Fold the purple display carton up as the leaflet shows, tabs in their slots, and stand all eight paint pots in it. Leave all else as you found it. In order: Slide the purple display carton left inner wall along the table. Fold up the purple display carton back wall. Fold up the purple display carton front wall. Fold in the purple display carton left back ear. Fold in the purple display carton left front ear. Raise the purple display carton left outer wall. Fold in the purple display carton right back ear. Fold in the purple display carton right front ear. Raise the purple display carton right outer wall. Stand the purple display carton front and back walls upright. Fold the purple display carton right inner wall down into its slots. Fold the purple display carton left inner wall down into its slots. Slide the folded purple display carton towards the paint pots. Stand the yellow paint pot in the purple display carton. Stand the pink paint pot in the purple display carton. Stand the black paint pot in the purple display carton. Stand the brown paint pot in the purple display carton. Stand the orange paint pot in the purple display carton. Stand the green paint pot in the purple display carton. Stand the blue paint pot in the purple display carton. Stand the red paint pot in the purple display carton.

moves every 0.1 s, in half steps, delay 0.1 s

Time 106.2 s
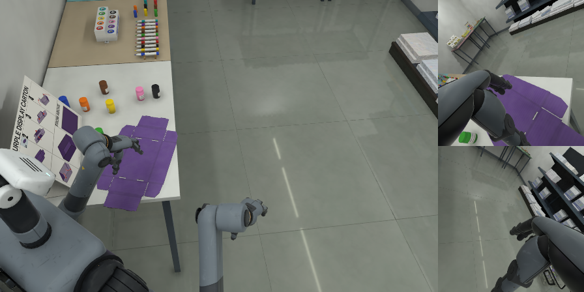C549 R527752387500600501559499581096t517487622i529606623m506607625r482607621e496761300 L426755451499600500441499419096t517513622i529394623m506393625r482393621e370777398

L500500500 B502500414
B502500414
B502500417
L500498500 B503500419
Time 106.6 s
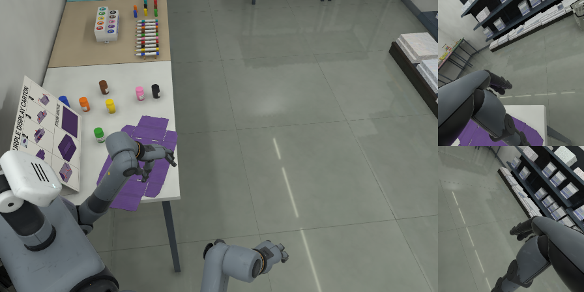C549 R536751353501600501578499563096t517487622i529606623m506607625r482607621e484761276 L455755440499600500423499436096t517513622i529394623m506393625r482393621e388777403

B503500421
B502500424
B501500429
B501500434
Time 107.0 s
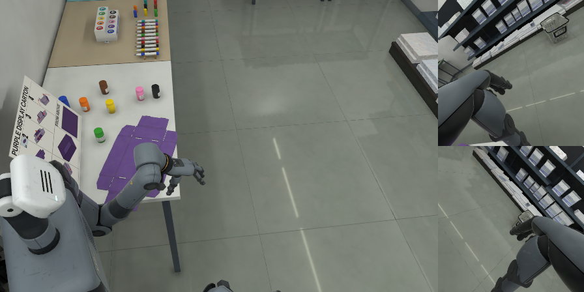C549 R538752320501600500590499543096t517487622i529606623m506607625r482607621e469761258 L479755423499600500410499456096t517513622i529394623m506393625r482393621e405777403

L498500502 B502500439
R500500502 B502500445
B501500452
R502500502 B501500458
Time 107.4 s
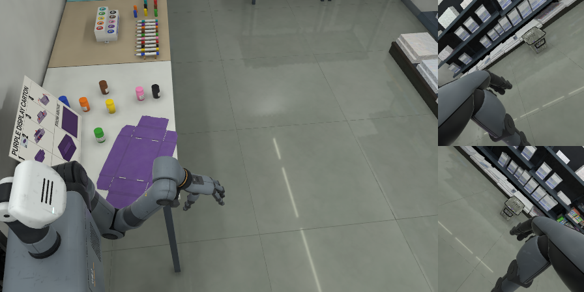C549 R533751295501600500597499526096t517487622i529606623m506607625r482607621e454761246 L494755407499600500404499474096t517513622i529394623m506393625r482393621e417777401

B501500466
B501500473
L500500502 B501500480
R500500502 B500500488
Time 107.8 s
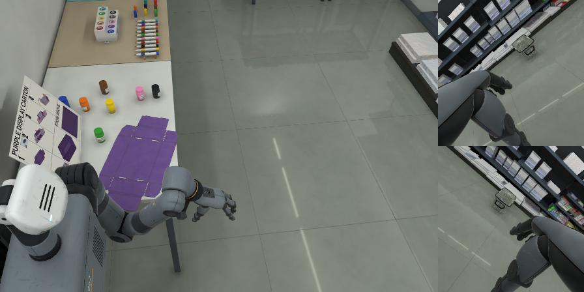C549 R528751280501600500599499515096t517487622i529606623m506607625r482607621e444761240 L501755396499600500401499484096t517513622i529394623m506393625r482393621e424777398

R499500504 L499500504
L498500502
hold
R502500500
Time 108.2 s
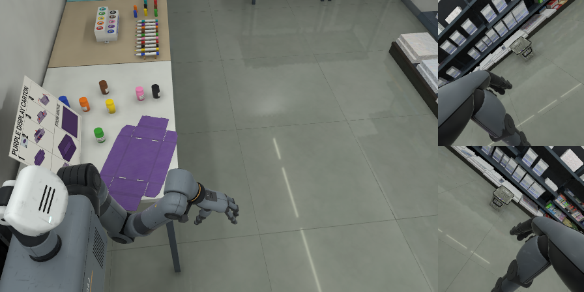C549 R526751278501600500599499513096t517487622i529606623m506607625r482607621e442761239 L502755394499600500401499486096t517513622i529394623m506393625r482393621e426777398

hold
hold
hold
hold
B505500500
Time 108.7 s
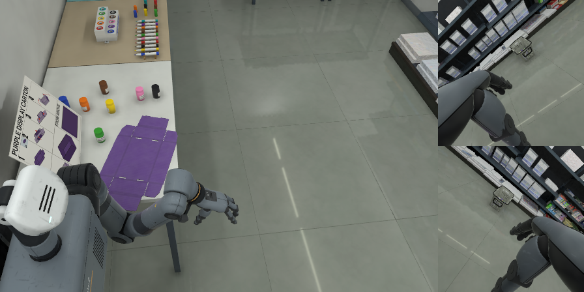C549 R527751278501600500599499513096t517487622i529606623m506607625r482607621e442761240 L502755394499600500401499486096t517513622i529394623m506393625r482393621e426777398

B512500501
B520500502
B528500503
B535500503
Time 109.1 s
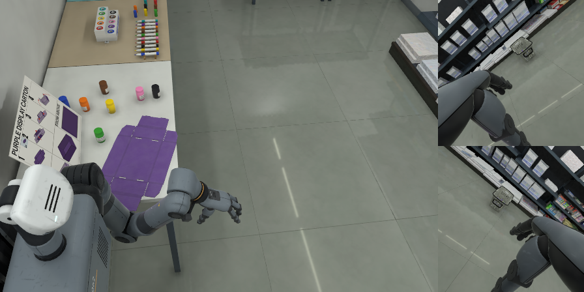C549 R531751279501600500599499513096t517487622i529606623m506607625r482607621e447761240 L506755395500600500401500486096t517513622i529394623m506393625r482393621e430777398

B542500504
B548500505
B555500506
B559500506
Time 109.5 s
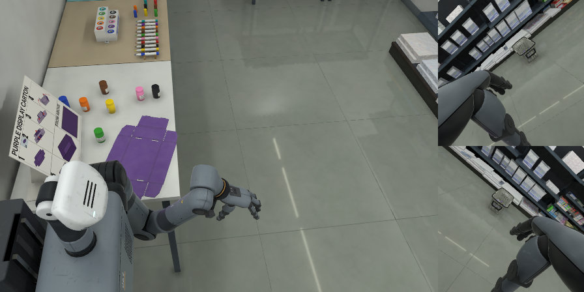C549 R549751283501600500599499515096t517487622i529606623m506607625r482607621e466761243 L523755399500600500401500485096t517513622i529394623m506393625r482393621e447777401

B563500507
B566501508
B569501508
B571501507
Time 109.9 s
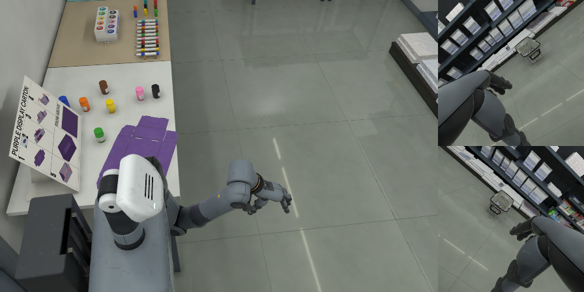C549 R577751290501600500599499517096t517487622i529606623m506607625r482607621e494761249 L548755405500600500402500483096t517513622i529394623m506393625r482393621e472777406

B573500505
B572500506
B571500507
B570501509
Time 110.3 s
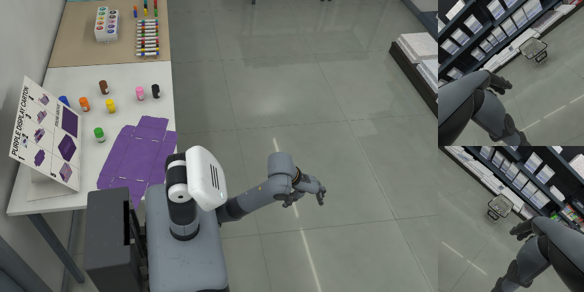C549 R609752298501600500598499518096t517487622i529606623m506607625r482607621e526761255 L578755413499600500402499481096t517513622i529394623m506393625r482393621e501777412

B565501508
B563500506
B558500504
B553500505
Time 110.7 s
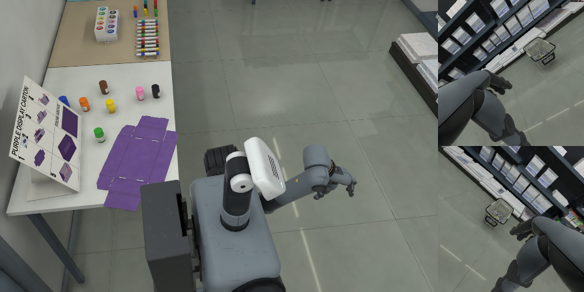C549 R638752307501600500598499521096t517487622i529606623m506607625r482607621e557761262 L605755421499600500402499479096t517513622i529394623m506393625r482393621e528777419

B546500506
B539500504
B533500504
B526500503
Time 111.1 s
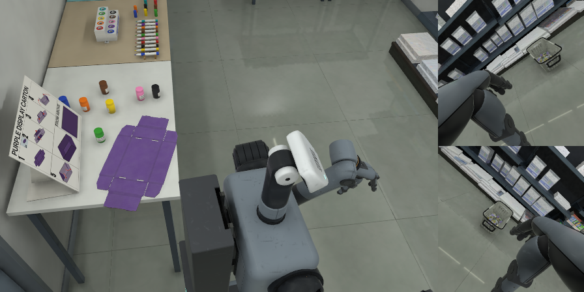C549 R659752314501600500598499522096t517487622i529606623m506607625r482607621e578761267 L624755427499600500403499477096t517513622i529394623m506393625r482393621e547777423

B519500502
B510500501
B503500501
B502500504
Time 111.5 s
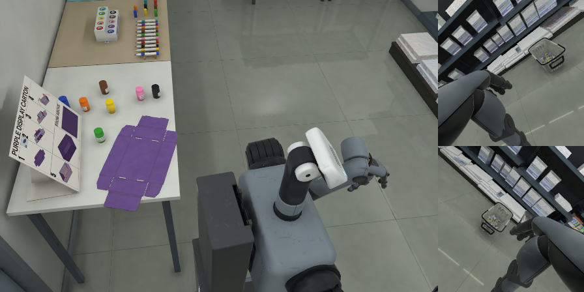C549 R668752317501600500597499523096t517487622i529606623m506607625r482607621e587761270 L632756430499600500403499477096t517513622i529394623m506393625r482393621e555777425

B506500509
B510500515
B513500520
L502502502 B517501525
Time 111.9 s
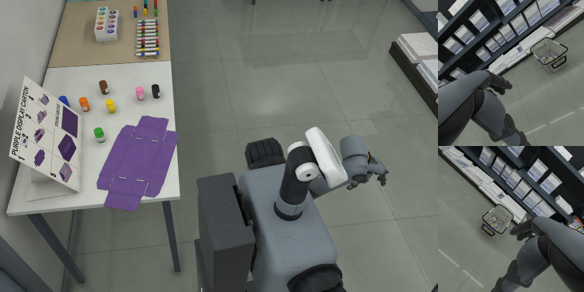C549 R670751320501600500597499525096t517487622i529606623m506607625r482607621e591761272 L632755432500600500403500474096t517513622i529394623m506393625r482393621e556777426

R500498502 B520501530
B523501534
B526501538
R502502502 B530501543
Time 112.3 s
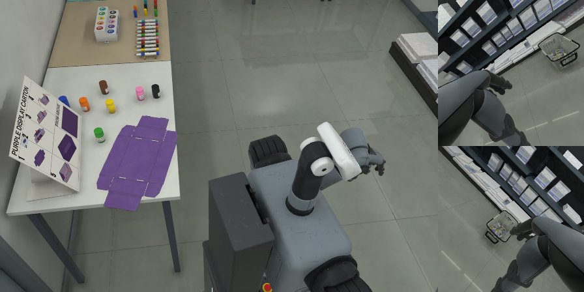C549 R681751335501600500594499533096t517487622i529606623m506607625r482607621e607761279 L633755443499600500406500466096t517513622i529394623m506393625r482393621e558777430

B533502548
L500500502 B535502553
B538502556
B541502558
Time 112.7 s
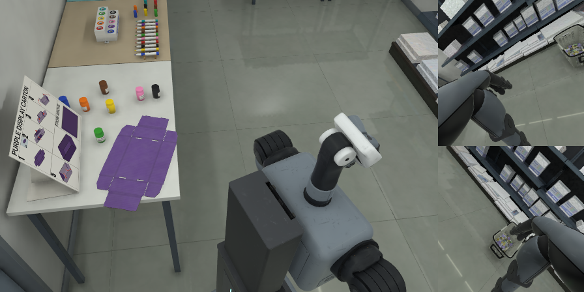C549 R697752361501600501588499547096t517487622i529606623m506607625r482607621e631761295 L634755461499600500412500453096t517513622i529394623m506393625r482393621e561777438

L500500502 B543503562
B545503567
B548503569
B550504572
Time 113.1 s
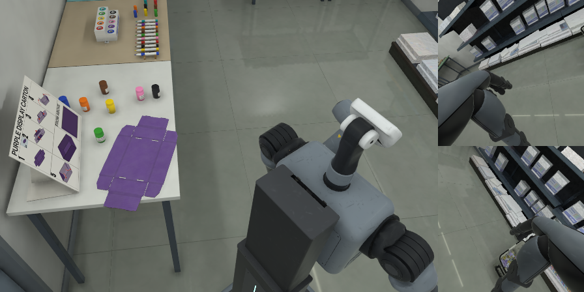C549 R712752397501600501578499562096t517487622i529606623m506607625r482607621e660761321 L631755484499600500422499437096t517513622i529394623m506393625r482393621e563777447

B551504575
R498498502 B554504578
B555504578
B556505582
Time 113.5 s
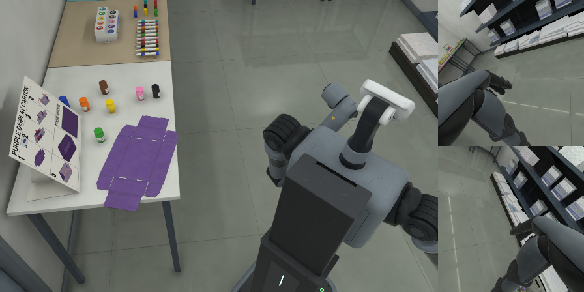C549 R720751444501600501562499578096t517487622i529606623m506607625r482607621e686761358 L622755510499600500438500421096t517513622i529394623m506393625r482393621e564777460

B556505583
B557505583
B558505583
B558505584
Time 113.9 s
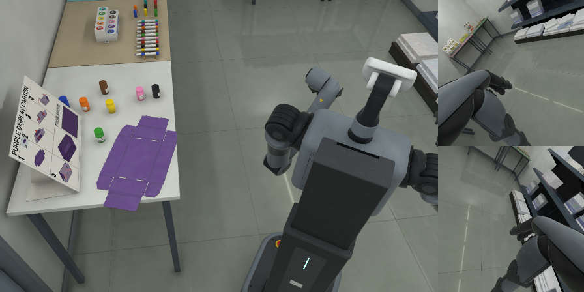C549 R716751498500600501540499591096t517487622i529606623m506607625r482607621e706761406 L604755537499600500460499408096t517513622i529394623m506393625r482393621e562777473

B559505586
R498500502 B559505586
L496500499 B560506587
B558506585
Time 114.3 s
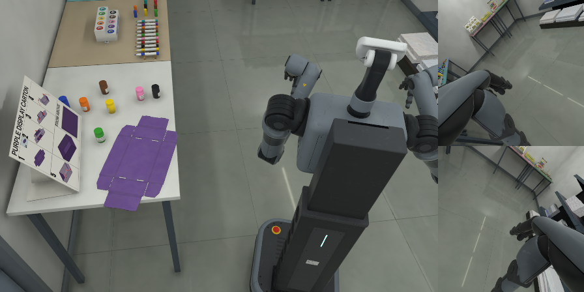C549 R699751550500600501515499599096t517487622i529606623m506607625r482607621e712761459 L581755559499600500485500401096t517513622i529394623m506393625r482393621e556777486

B558505583
B557505581
B556505581
B556505581
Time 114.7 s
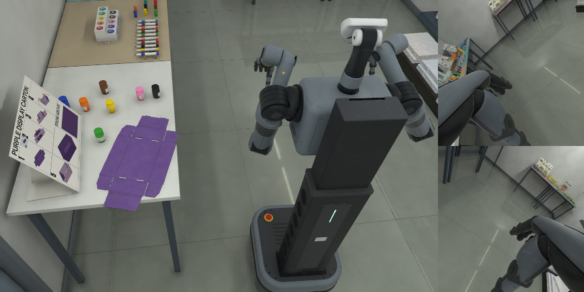C549 R668752595500600501490499599096t517487622i529606623m506607625r482607621e705761510 L552755574500600499511499401096t517513622i529394623m506393625r482393621e546777497

B555505577
B552505575
B551504572
B549504568
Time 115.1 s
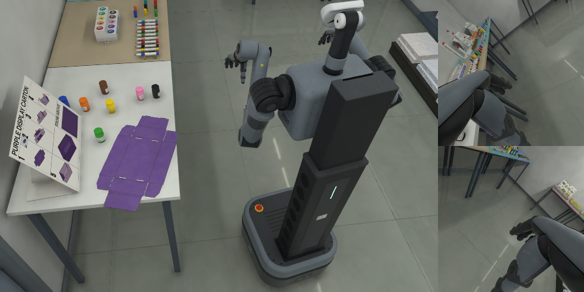C549 R629752630500600501465499594096t517487622i529606623m506607625r482607621e686761556 L522755580500600499535499406096t517513622i529394623m506393625r482393621e536777504

B547504565
L500500500 B544504562
R500498498 B542503557
B539503552
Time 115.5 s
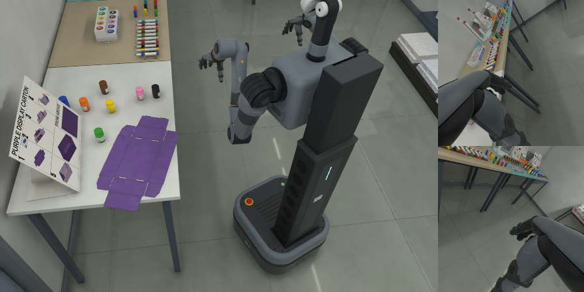C549 R590752651500600501446499584096t517487622i529606623m506607625r482607621e661761591 L495755580500600499554499416096t517513622i529394623m506393625r482393621e525777508

B537502549
B534502544
L500500500 B531502539
B528501536
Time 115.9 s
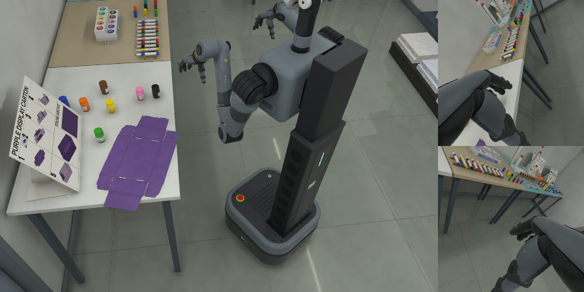C549 R556752662500600501433499574096t517487622i529606623m506607625r482607621e636761614 L475755575500600499567499426096t517513622i529394623m506393625r482393621e516777510

R502500498 B525501530
B522501526
L502498500 B518501522
B515500517
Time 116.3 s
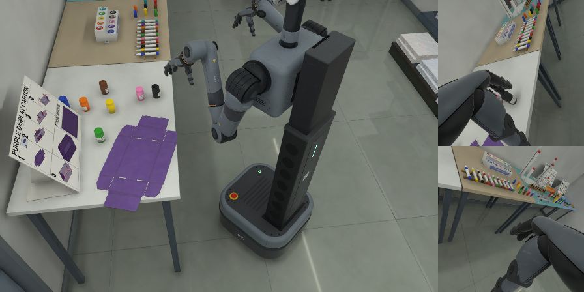C549 R533752666499600501425499566096t517487622i529606623m506607625r482607621e617761628 L461755571500600499575499434096t517513622i529394623m506393625r482393621e510777511

R504498499 L504500501 B512500514
B508500512
B505500508
L500498498 B502500505
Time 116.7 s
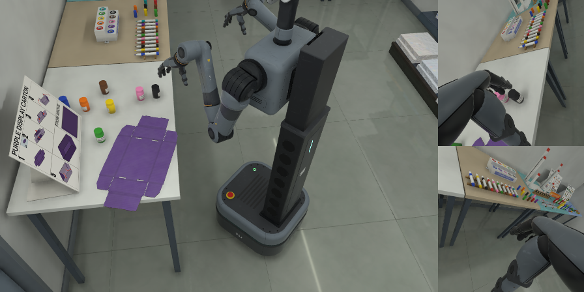C549 R523752667499600501422499563096t517487622i529606623m506607625r482607621e609761633 L456756570500600499578499438096t517513622i529394623m506393625r482393621e506777511

L500498498 B500500509
B499500520
R498500500 B500500533
B500500544
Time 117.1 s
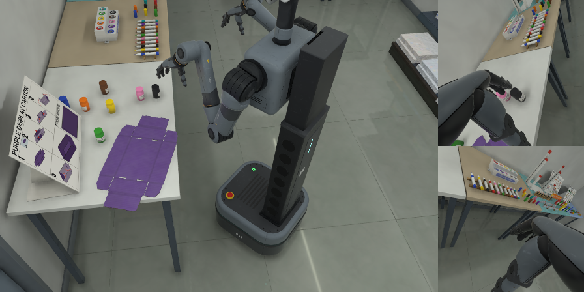C549 R520752667499600500421499561096t517487622i529606623m506607625r482607621e606761634 L455755567500600499580499440096t517513622i529394623m506393625r482393621e506777510

R495500497 L497502497 B500500553
B500500561
R500498498 B500500568
L500498498 B499500573
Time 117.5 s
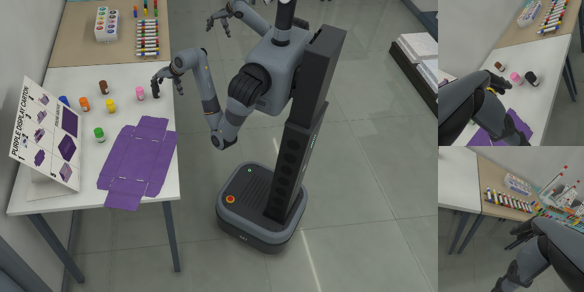C549 R499752657499600500412499548096t517487622i529606623m506607625r482607621e590761638 L451755549500600499588499452096t517513622i529394623m506393625r482393621e511777501

B499500577
L500500498 B500500580
B500500581
R498500500 B499500578
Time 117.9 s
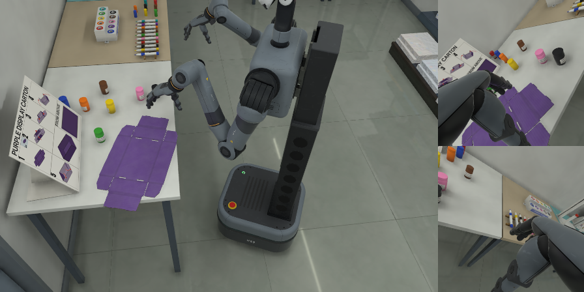C549 R473751638499600500404499527096t517487622i529606623m506607625r482607621e566761640 L450755522500600499596499473096t517513622i529394623m506393625r482393621e519777489

B499500575
B499501569
B499501562
B500501554
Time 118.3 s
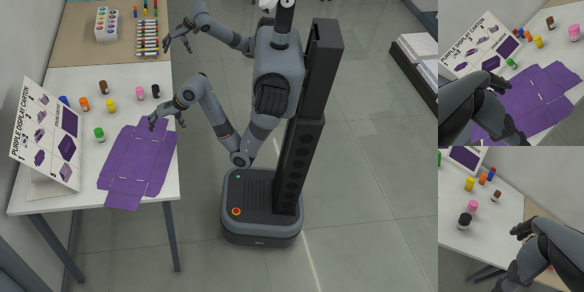C549 R452751614499600500400499505096t517487622i529606623m506607625r482607621e542761637 L456755495501600500600499495096t517513622i529394623m506393625r482393621e531777478

B500501544
R502500502 L500500502 B499501533
B499501521
B500501510
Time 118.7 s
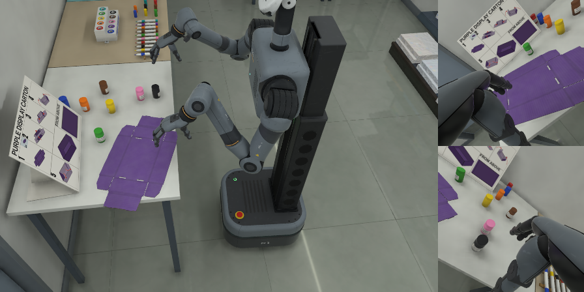C549 R442752597499600500400499491096t517487622i529606623m506607625r482607621e528761632 L462756480501600500600499509096t517513622i529394623m506393625r482393621e539777474

R502500502 L499498504
hold
hold
hold
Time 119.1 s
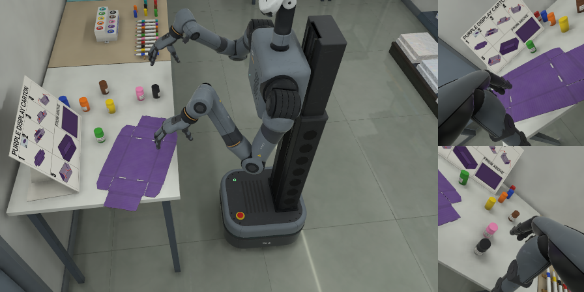C549 R441752595499600500401499490096t517487622i529606623m506607625r482607621e527761632 L463755479501600500599499511096t517513622i529394623m506393625r482393621e539777473

L500500498
hold
hold
hold
R497510458498504498500 L471510475500506498500e487494460 B500500500
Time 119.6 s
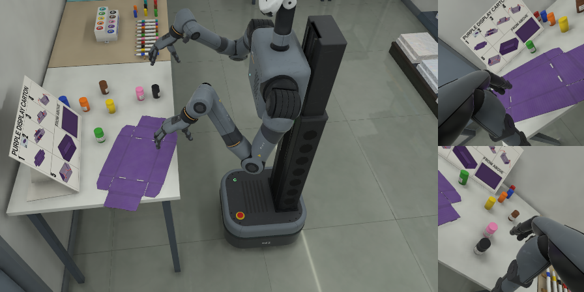C549 R442752595499600500401499490096t517487622i529606623m506607625r482607621e527761632 L463755479501600500599499511096t517513622i529394623m506393625r482393621e539777473

R492520418499508496500 L441518452503510497500e476484418
R487524396499510496500 L424522437503512497500e472476405
R488524399499510496500 L425522435503510497500e473474432
R492522402498510498500 L428520438503512497500
